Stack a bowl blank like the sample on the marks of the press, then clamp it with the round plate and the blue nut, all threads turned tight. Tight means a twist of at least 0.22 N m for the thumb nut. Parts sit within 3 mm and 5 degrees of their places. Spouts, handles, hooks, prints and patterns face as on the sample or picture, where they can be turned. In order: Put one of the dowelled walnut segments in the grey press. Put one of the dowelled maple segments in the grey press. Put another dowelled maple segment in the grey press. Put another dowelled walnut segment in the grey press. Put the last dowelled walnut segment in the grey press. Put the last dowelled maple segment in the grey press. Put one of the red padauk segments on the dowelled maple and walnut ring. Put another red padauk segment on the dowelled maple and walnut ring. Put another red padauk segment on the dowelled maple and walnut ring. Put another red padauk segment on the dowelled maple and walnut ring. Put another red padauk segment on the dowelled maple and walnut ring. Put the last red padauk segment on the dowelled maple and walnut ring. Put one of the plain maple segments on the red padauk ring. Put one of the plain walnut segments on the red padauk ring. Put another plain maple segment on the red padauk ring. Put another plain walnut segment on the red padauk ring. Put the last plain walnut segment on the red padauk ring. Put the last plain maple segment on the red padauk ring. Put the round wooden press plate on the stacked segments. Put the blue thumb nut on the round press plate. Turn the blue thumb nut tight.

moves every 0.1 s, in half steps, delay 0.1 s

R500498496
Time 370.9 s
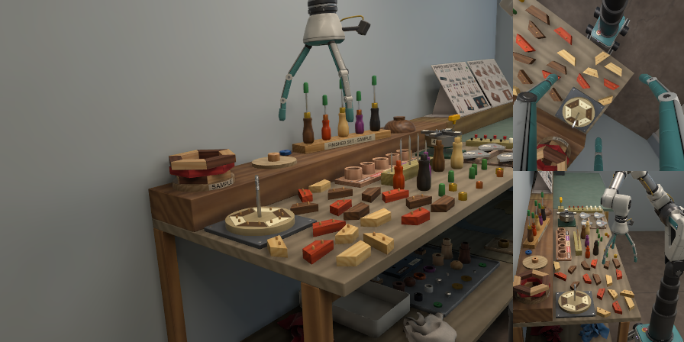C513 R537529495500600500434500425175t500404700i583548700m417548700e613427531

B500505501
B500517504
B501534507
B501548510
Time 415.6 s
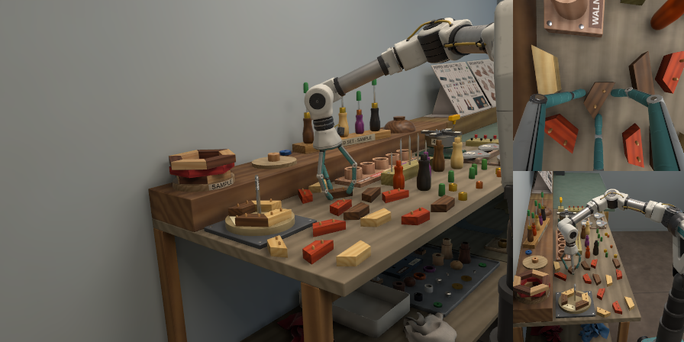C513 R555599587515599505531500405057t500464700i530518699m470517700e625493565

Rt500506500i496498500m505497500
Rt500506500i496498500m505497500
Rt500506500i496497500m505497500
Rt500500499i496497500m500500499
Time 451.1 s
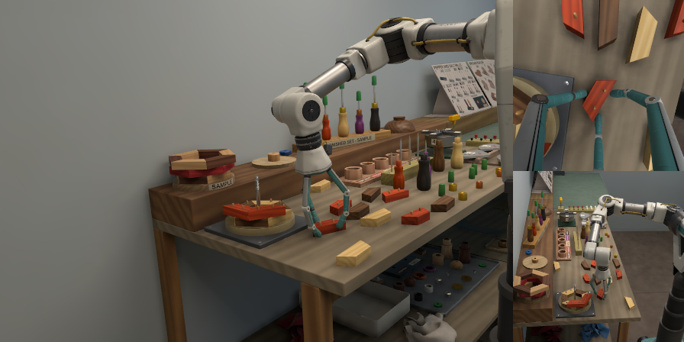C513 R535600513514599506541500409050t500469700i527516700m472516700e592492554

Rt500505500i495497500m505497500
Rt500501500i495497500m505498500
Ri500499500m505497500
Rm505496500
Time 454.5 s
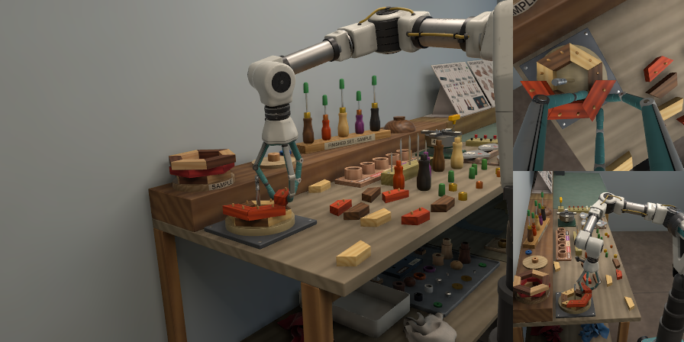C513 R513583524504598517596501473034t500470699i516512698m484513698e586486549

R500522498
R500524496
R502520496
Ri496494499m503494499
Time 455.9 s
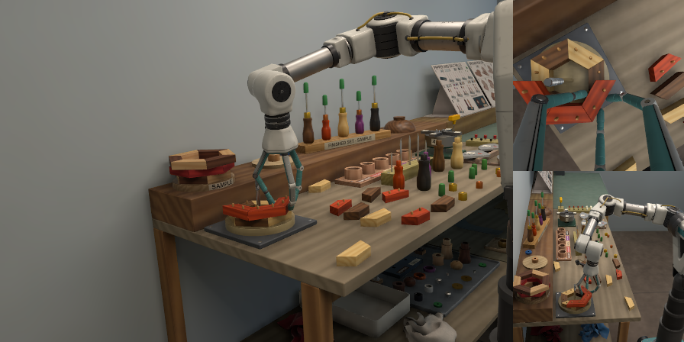C513 R513584524504598517596501473040t500467699i517514698m482515698e586487549

R553432533500512500500t500495500i512504501m488504501
R587448560498520500500t500498500i510503500m490503501
R613474578498526500500t500502500i505500500e619484556
R626512588498530498500e627504556
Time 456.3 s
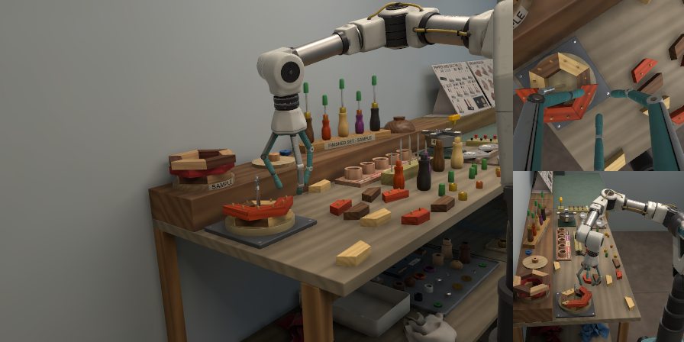C513 R524576532505599516593501465059t500463699i530518699m470518699e599482556

R624546586498530498500e621518548
R613570578498528498500
R601576570498524500500
R585568557500520500500
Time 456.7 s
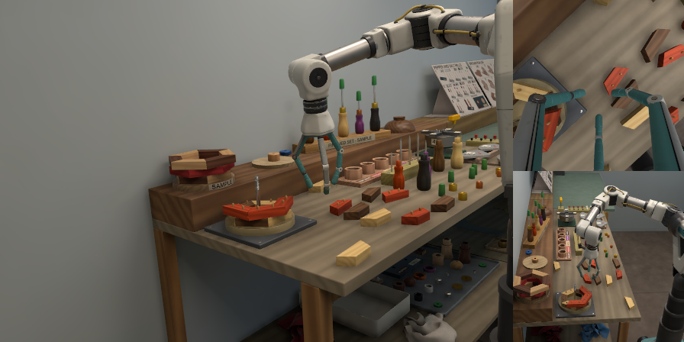C513 R543585546507599514587500450059t500464699i531518699m470518699e618486563

R565552543500516500500
R540530525
hold
hold
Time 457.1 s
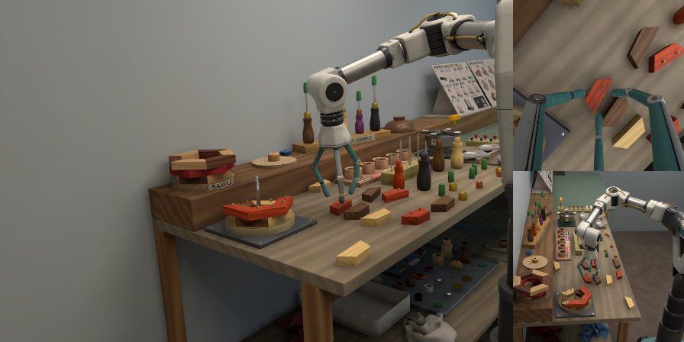C513 R552592551508599513583500444059t500464699i531518699m470518699e626490565

hold
R500498498
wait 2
R500514498
R500530498
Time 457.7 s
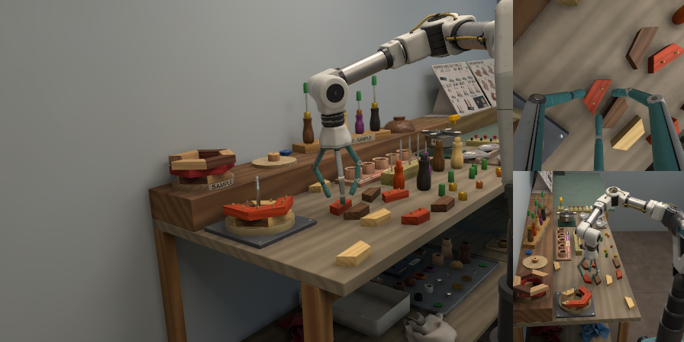C513 R552592552508599513583500444059t500464699i531518699m470518699e626490565

R500542498
R500540498
R500526496
R500512496
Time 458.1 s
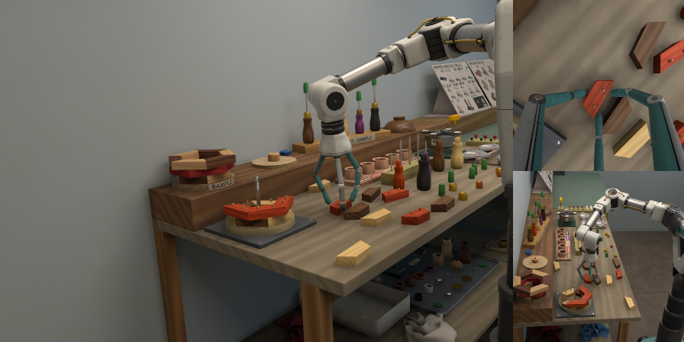C513 R552599552509599513583500444059t500464699i531518699m470518699e625493565

hold
hold
hold
Rt500502500i498499500m501498500
Rt500504500i496498500m503497500
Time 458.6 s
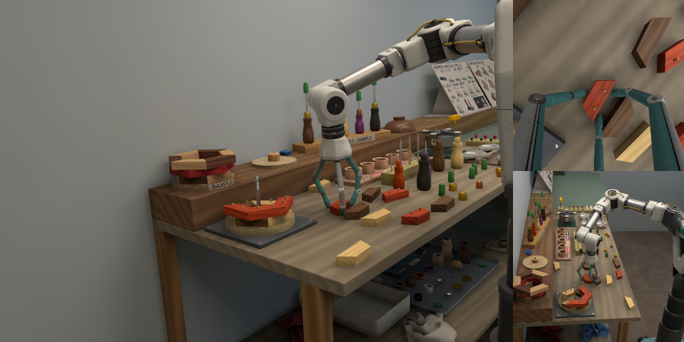C513 R552600552508599513583500444058t500464699i531517699m470518699e625493565

Rt500504500
Rt500504500i496498500m504498500
Rt500504500i496498500m504498500
Rt500504500i496498500
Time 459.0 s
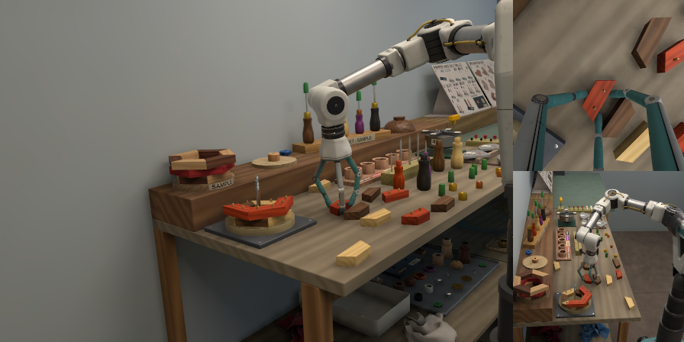C513 R552600552508599513583500444046t500470699i525515699m475515699e625493565

Rt500499500i497498500m503498500
Ri501500500m503497500
Rm503497500
Rm504498500
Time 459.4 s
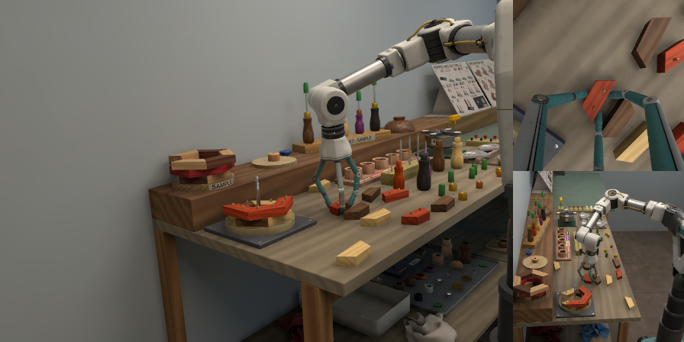C513 R552600552508599513583500444045t500468699i525515699m478513699e625493565

Rt500503499i496497499m502499499
Rt500508499i490494498m507496498
Ri490494498m506495498
Rt500509498i494495498m506494498
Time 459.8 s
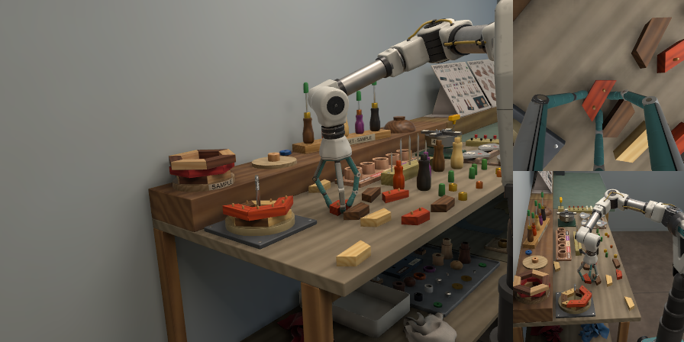C513 R552600552508599513583500444037t500470699i519513698m482513698e625493565

R500496498t500509498i498495499m504493498
R500494498
R500488498t500508499i499494500m503492499
R498470496500496500500
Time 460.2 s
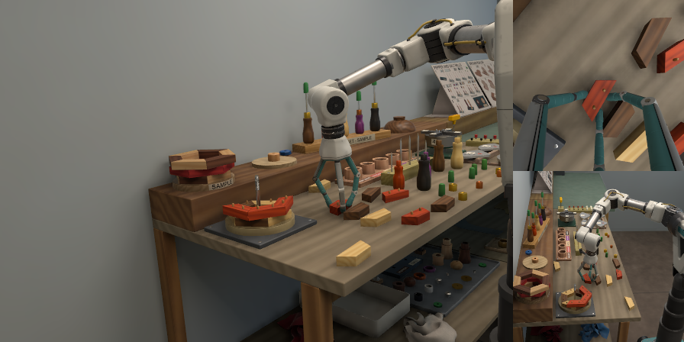C513 R552599552508599513583500444036t500469699i518512699m483512698e625493565

R490452494500488500500
R464434489500464500500t500509498i499495499m501492499e486468494
R434424481500436500500
R408416476500412500500
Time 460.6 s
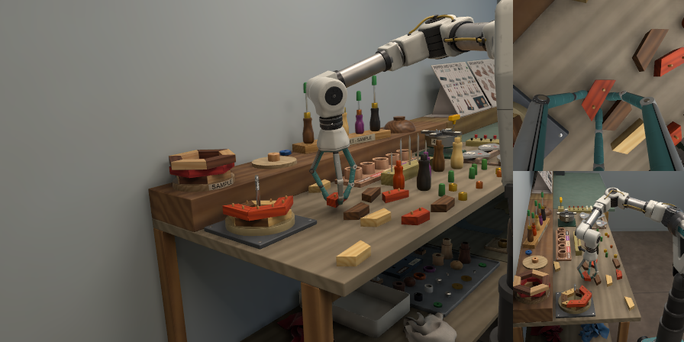C513 R545589550505599514593500464036t500469700i518512699m482511699e623489564

R391414472502398500500i501495499
R387418472500390500500
R385430472502388500500
R387458472500388500500e442492481
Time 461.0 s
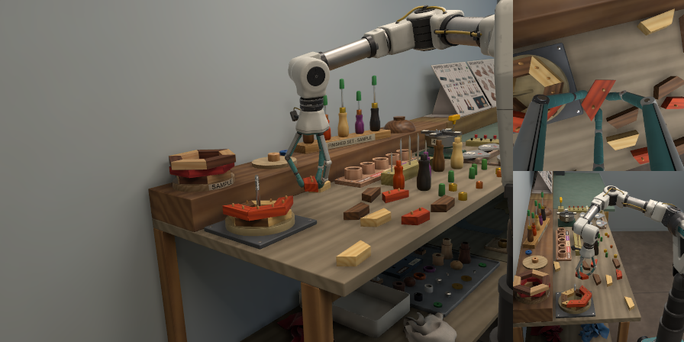C513 R529578547498599515599500516037t500469700i519511698m482511699e613484561

R392486474500394500500
R410508480500412502500
R432518485500434502500
R460514491500460502500
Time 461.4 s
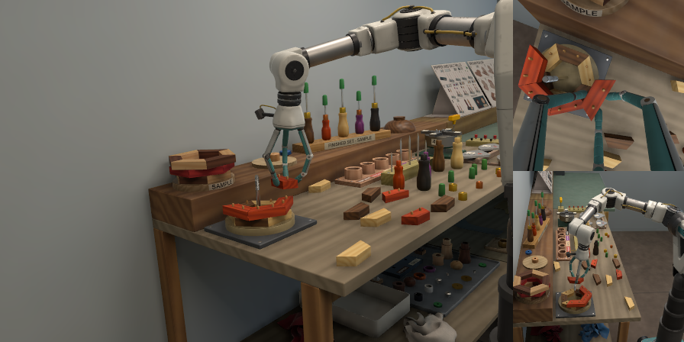C513 R513577543491599512578500563037t500469700i519511698m482511699e603486558

hold
hold
hold
hold
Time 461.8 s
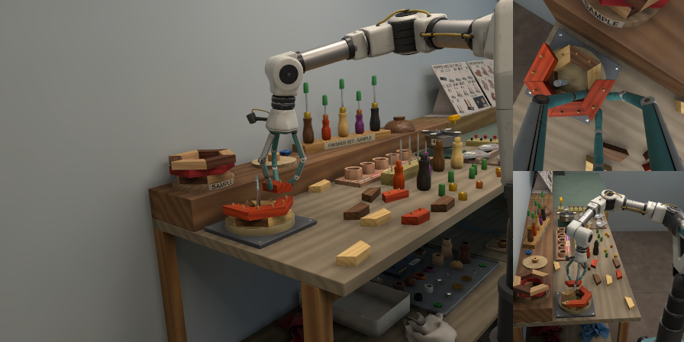C513 R510578543489599511572500570037t500469700i519511698m482511699e602487558

R502508498500498502500
R504520498498496502500
R504526496498496500500
R504528494
R502522494
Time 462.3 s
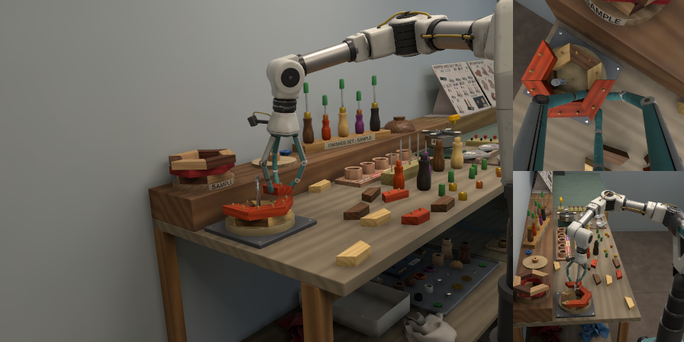C513 R511582543489599510570501571037t500469700i519511698m482511699e602489558

R500518494
R500520496
R500524496
R500520496
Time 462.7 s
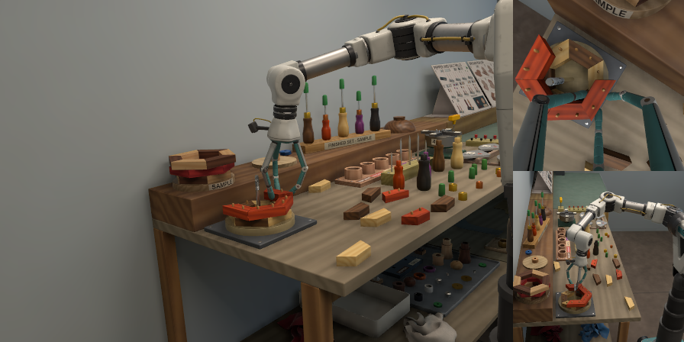C513 R511585542489599510570501571037t500469699i519511698m482511699e602491558

hold
hold
hold
Rt500507499i501496500m501495499
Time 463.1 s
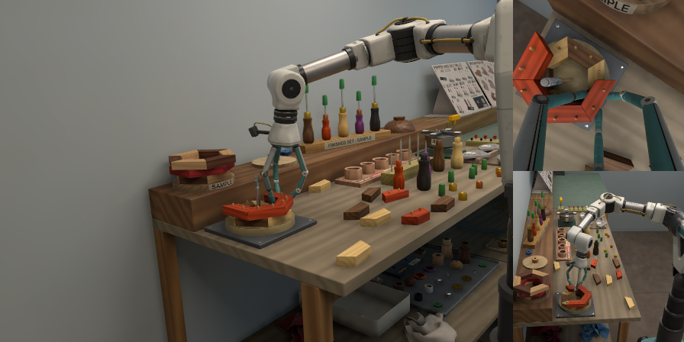C513 R511587542489599510570501571037t500469699i519512698m482511699e602492558

R500500498t500502500i500499500m500498500
Rt500499500i501500500m499500500
R500494498t500499500i501501500m498500500
R500476498t500498500i502501500m498501500
R502452496t500498500i503501500m497501500
R510426500500506500500t500495500i507503500m493503500
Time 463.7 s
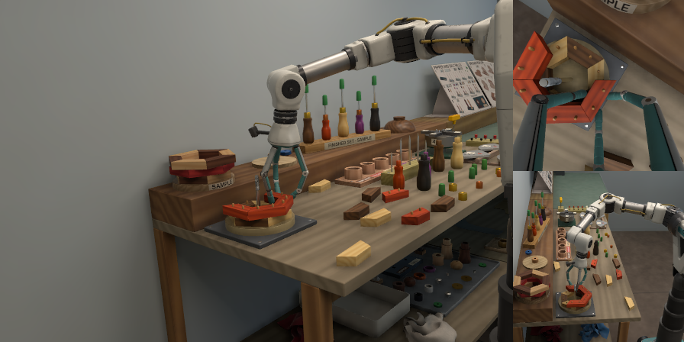C513 R511586542489599509570501571042t500466700i521513698m480512699e602490558

R526414504500516500500i509504501m490505501
R560436517500538500500t500498500i507504501e554462515
R595470528500562500500t500502500
R623504538500578500500i502501500m498501500
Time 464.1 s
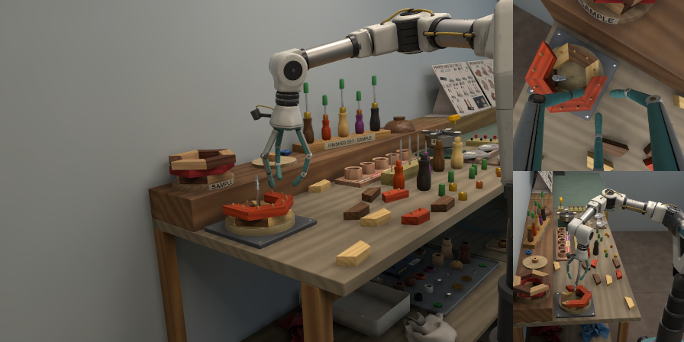C513 R518574545490599511581502558058t500463700i530518699m470517700e609484560

R633520542500586498500
R635528542502588498500
R633530542502588498500
R633532542502588498500e602512514
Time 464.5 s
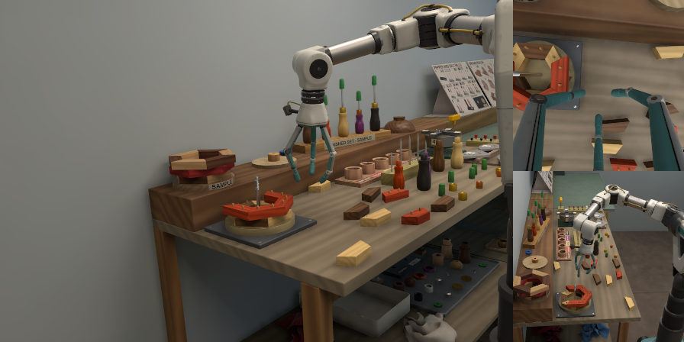C513 R537578552496599514598501519059t500464700i531518699m469518700e626485564

R633532542500588498500e604516510
R633532544500588498500e606520506
R631532544500588498500e610526502
R633532544500588498500e610528496
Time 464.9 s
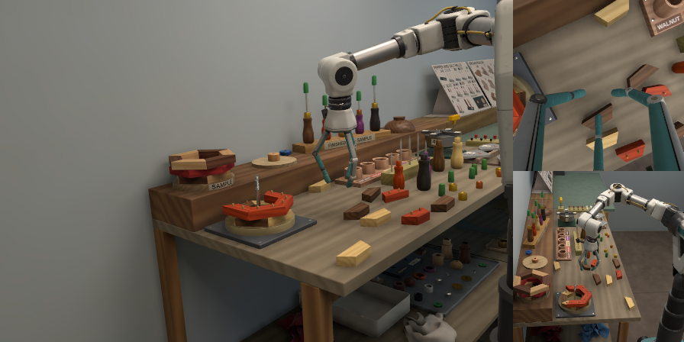C513 R559583559503599515596501470059t500464700i531518699m469518700e643488566

R633534544500588498500e610524490
R625530542500584498500e606526486
R613528538500576498500
R593522530500562498500
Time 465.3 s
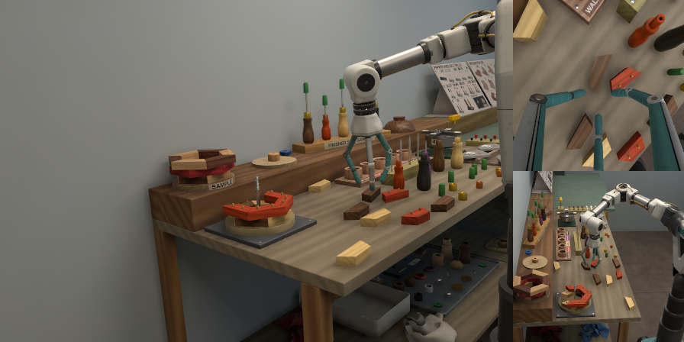C513 R583589567511599510567500425059t500464700i531518699m469518700e660492564

R572516523500548498500
R544508513
R522502506502514498500
hold
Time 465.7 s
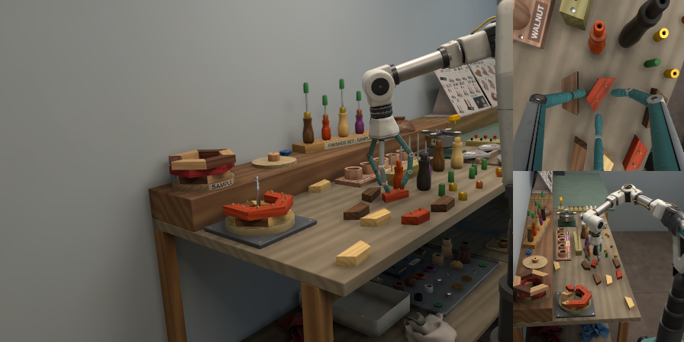C513 R593592570513599507550500413059t500464700i531518699m469518700e668494562

hold
R500498496500500500500
hold
R500508496
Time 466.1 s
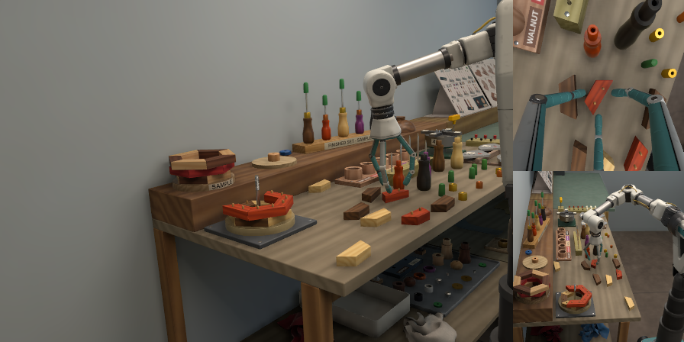C513 R593592570514599508549500413059t500464700i531518699m469518700e668494562

R502522496
R502536496
R502540496
R500532498
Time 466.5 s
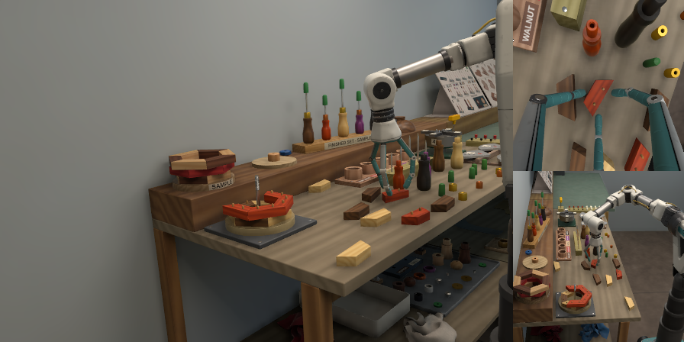C513 R593596570514599508549500413059t500464700i531518699m469518700e667496562

R500520498
hold
hold
hold
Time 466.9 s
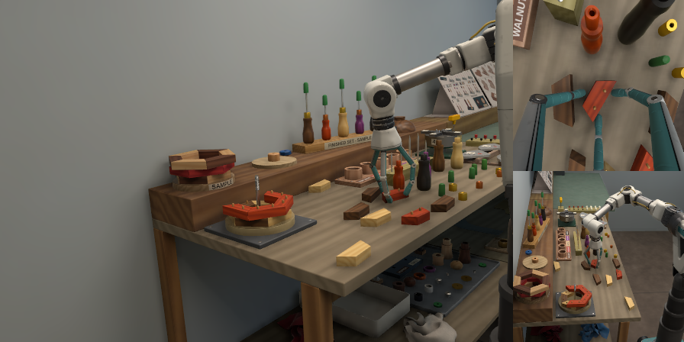C513 R593600570514599508549500413059t500464700i531518699m469518700e667496562

hold
Rt500505500i496498500m504497500
hold
Rt500505500i496498500m505497500
Rt500505500i496497500m505498500
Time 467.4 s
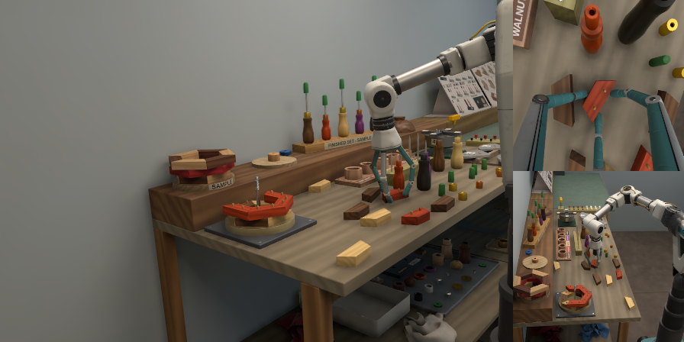C513 R593600570514599508549500413049t500469700i527516699m473515700e667496562

Rt500505500i496497500m505498500
Rt500501500i496497500m500499500
Ri496497500
Rt500504499i498498499m503497499
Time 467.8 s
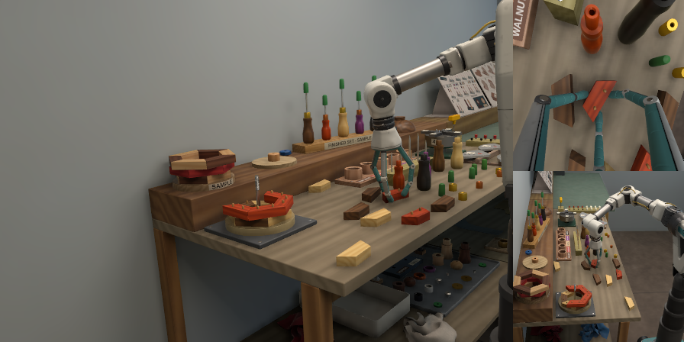C513 R593600570514599508549500413045t500470700i523514700m475515700e667496562

Rt500509498i493495498m509494498
Rt500511497i491494497m511493497
Rm508494498
R500496496i496493498m504493498
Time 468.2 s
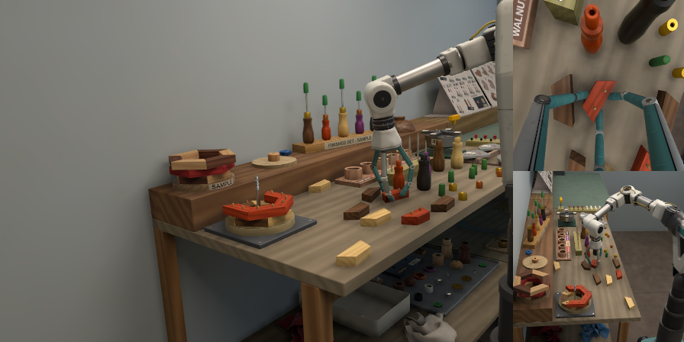C513 R593600570514599508549500413037t500472699i518514698m482514699e667496562

R500494496t500509498m502492499
R500492496i498492499
R498480496
R496462496500496500500
R474452490500478500500i499493499m501493499
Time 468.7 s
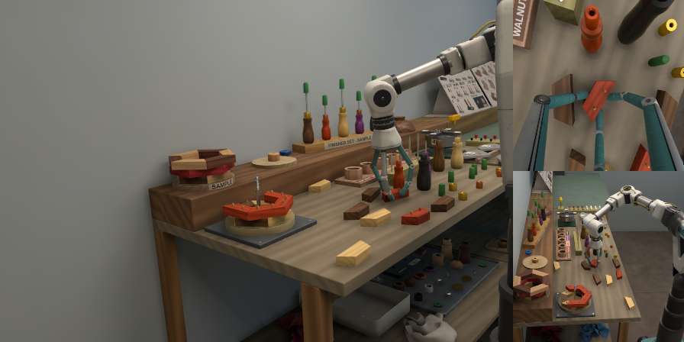C513 R593598570514599508549500413037t500471699i519513698m482513699e667496562

R442450483500450500500e460478509
R408456476500422500500e430472515
R383460470500404500500e412470518
R373462466500394500500i500492499m500492499e406472514
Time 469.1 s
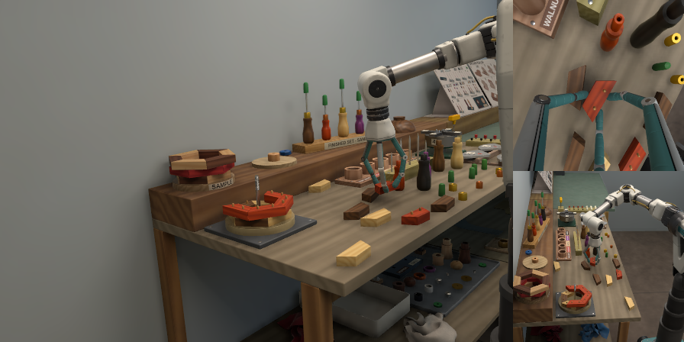C513 R581590568510599512576500436037t500471699i519513698m481513699e658492564

R369462464500390500500e404474510
R369464466502390500500
R369464468502390502500
R369462468500390502500
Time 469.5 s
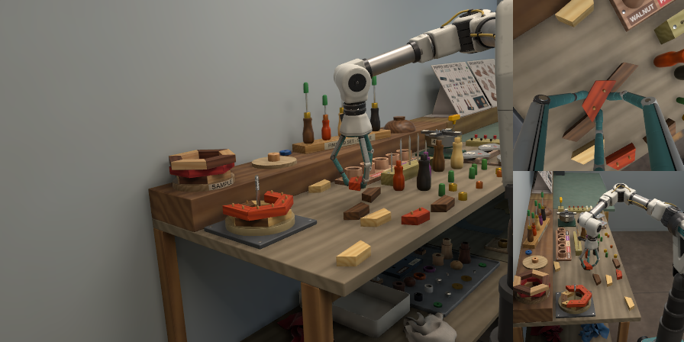C513 R562586564503599515599499484037t500470699i519513698m481513699e641487566

R371464468500388502500
R369464470500388502500e422488493
R369466472500388502500
R369464470500388502500
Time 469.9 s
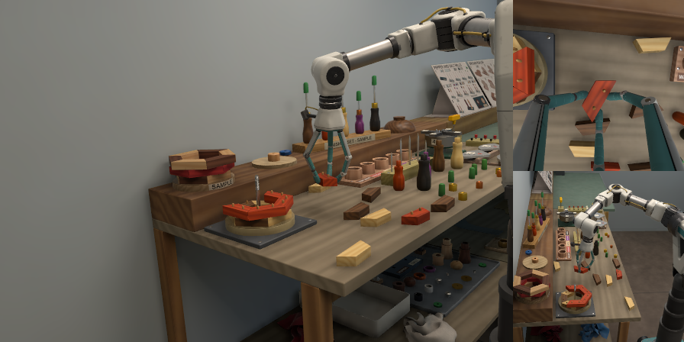C513 R537579558492599513586500552037t500470699i519513698m481513699e627485565

R369466470500388500500
R367470472500388502500
R367482472500386502500
R370494474500390502500
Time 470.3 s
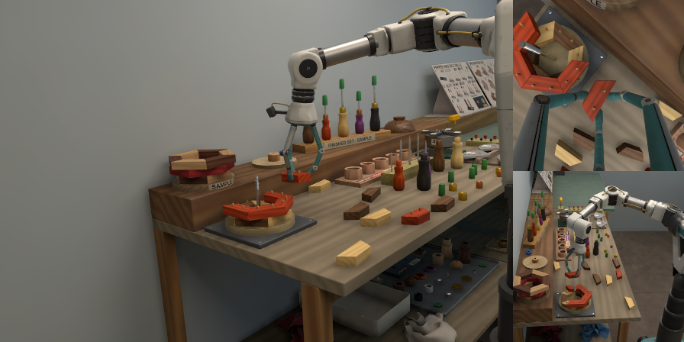C513 R515575554486599506539500592037t500470699i519513698m481513699e612487561

R376504474502394502500
R392512476502410502500
R414518480502428502500
R444516485500452502500
